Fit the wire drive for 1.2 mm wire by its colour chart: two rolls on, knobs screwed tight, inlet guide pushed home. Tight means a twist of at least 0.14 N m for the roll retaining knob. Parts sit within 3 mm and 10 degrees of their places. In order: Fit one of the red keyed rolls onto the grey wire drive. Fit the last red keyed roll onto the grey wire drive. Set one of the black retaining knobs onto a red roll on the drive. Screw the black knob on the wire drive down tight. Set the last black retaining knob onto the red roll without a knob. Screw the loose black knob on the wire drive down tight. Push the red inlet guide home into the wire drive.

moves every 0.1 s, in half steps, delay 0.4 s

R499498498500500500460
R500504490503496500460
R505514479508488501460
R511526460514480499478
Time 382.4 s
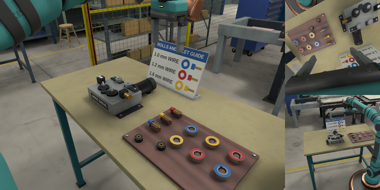C531 R519548401500600500447500585110

R516536447522472499500
R519544437526466498500
R521546433528462497500
R522548432528462494500
R521548433527462493500
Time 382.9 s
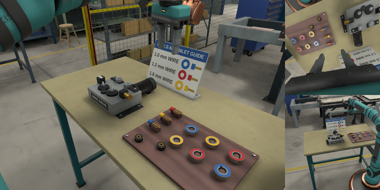C531 R520551397499600505440496580054

R521548433529464492500
R521548433527464490500
R521548433529464489500
R521548433528466487500
R521548433528466487500
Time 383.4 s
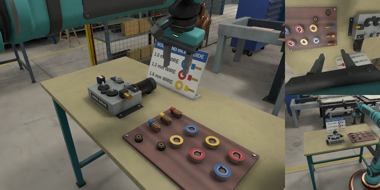C531 R524562384498597524421483559054

R521550433527466486500
R520550436528466484500
R520552436529468482500
R519552437528468480500
R519554437528468480500
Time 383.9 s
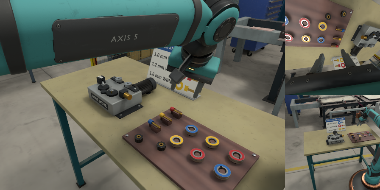C531 R529572370496590543408480533054

R517554441526470478500
R517554445525472480500
R513544456522478482500
R508534467517484485500
R505520479510490490500
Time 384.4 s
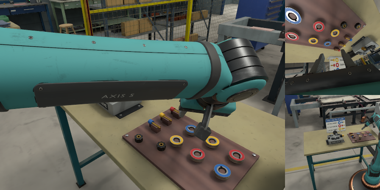C531 R534585356494578562401490504054

hold
hold
hold
hold
hold
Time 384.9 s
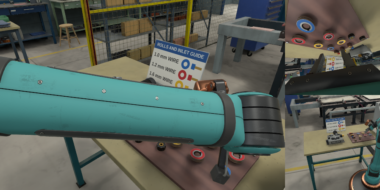C531 R537592349494571570400500491054

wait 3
R497510500
R497526500
R497548500
R497564500
R497566500
R497558500
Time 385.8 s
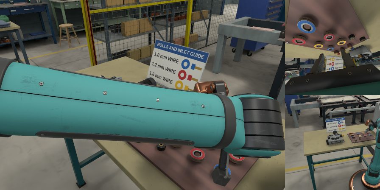C531 R537593349494571570400500491054

R497542500
R499528498
R500514500
hold
hold
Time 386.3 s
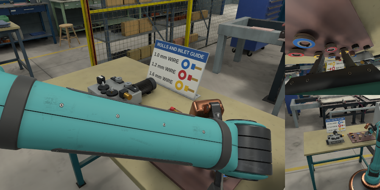C531 R536606349494571570400500491054

hold
R497498500500500500460
R497498500500500500460
R497498500500500500460
R499498498500500500490
R499496498500500500490
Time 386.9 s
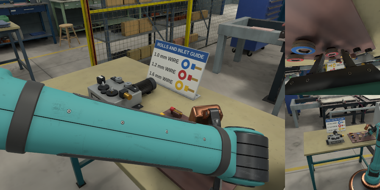C531 R537608349494571570400500491054

R499488498500500500490
R497476500
R496456501
R490436507500498500500
R478418524500492500500
R459406542500488500500
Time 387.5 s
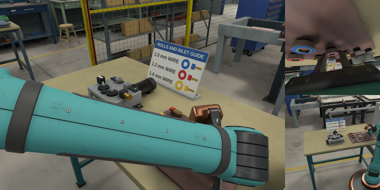C531 R536607349494571570400500491039

R440408561501482502500
R426418576503478500500
R419432586503474500500
R414444589503474500500
R411452592503474500500
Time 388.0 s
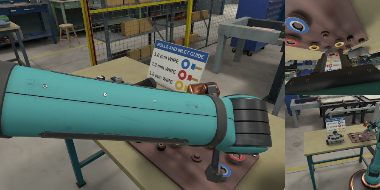C531 R531591355490572569401500486039

R408460594501474502500
R407466597501474502500
R407470597501474502500
R407474597503474500500
R405478598503474500500
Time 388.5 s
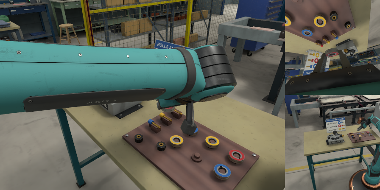C531 R515580372479571567405500470039

R405482598503474500500
R405488598501474502500
R405492598501474502500
R405494601501474502500
R405498601503474500500
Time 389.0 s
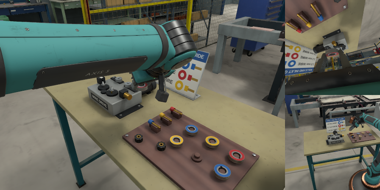C531 R495575392467571562412500452039

R407502600503474500500
R409508596501474502500
R414512589501476502500
R425516577501478502500
R437516563501482502500
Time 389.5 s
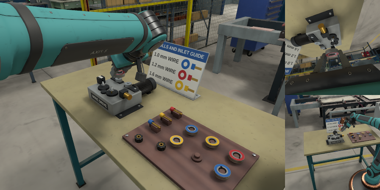C531 R476574413456571554423500437039

R454514546501486502500
R469512532
hold
R494502505
hold
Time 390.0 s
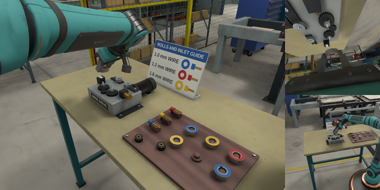C531 R459577430448571547434500425039

R499498498
hold
hold
hold
hold
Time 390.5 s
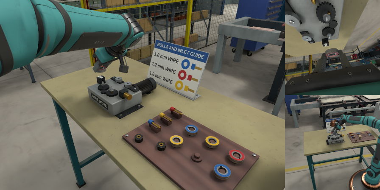C531 R456578433446571546435500424039

R501496494
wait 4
R499510498499490498500
R498526497499482498500
R499548498498470497500
R498560497499466496500
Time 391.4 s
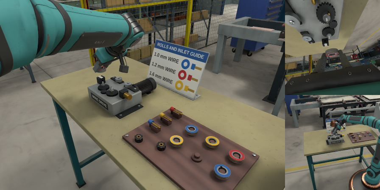C531 R457578433446571546435500424039

R498560497499468496500
R498552497499478498500
R499538496499488498500
R499528496
R499520496
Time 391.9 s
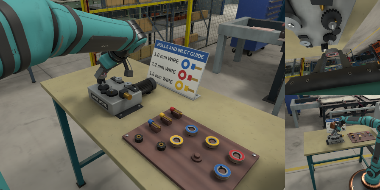C531 R456586433441572536449501414039

R498516497
R499512498
R499510498
hold
hold
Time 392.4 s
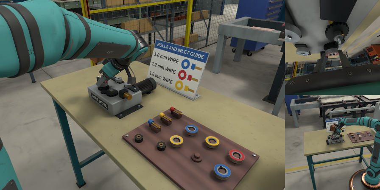C531 R456595433439573531456501410039

hold
R499500498500500500511
hold
R499500498
hold
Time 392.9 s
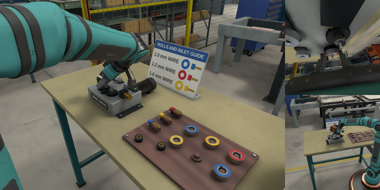C531 R456596433439573531455501410039

R500488497
R502470496
R515450484500502500500
R539434465500508500500
R567434442500520500504
R587444425500532500500
